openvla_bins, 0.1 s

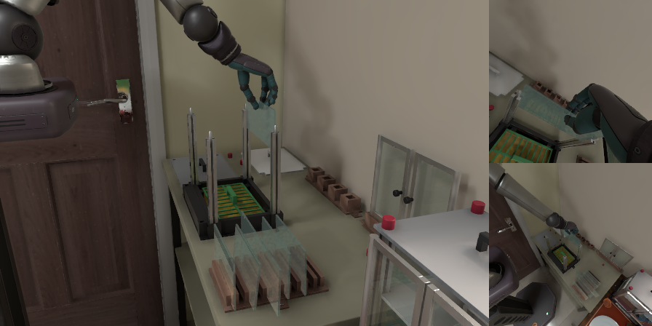R 35 -146 1039, 13 92 38, 95 -22 20, 0, tips 14 40 123, 21 55 126, 3 56 126, -13 56 122, -28 70 109. Base. Camera 506, -1 -94 -35

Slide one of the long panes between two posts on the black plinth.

128 141 132 128 128 128 0 128 128 128 128 128 128 128 128 128 128 128 128 128 128 128 128 128 128
